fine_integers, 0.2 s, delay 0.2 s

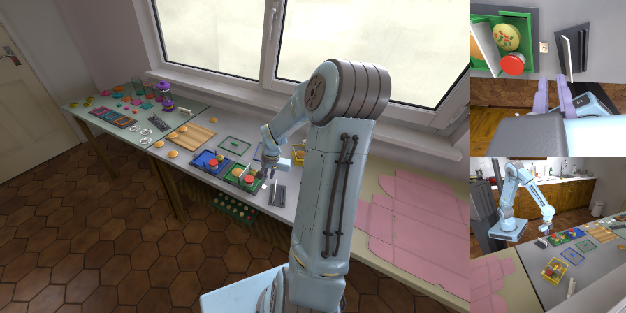R 470 -122 902, 0 0 -100, -55 -83 0, 13. Base. Head -18 42. Camera 19 159 1461, 71 -23 -67, -31 -95 0
46984,-12186,90161,-30053,9058,-46,1300,0,0,0,-3135,7322

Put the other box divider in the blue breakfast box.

44264,-14042,88266,-30380,7932,37,1300,-6,-1,0,-3140,7322
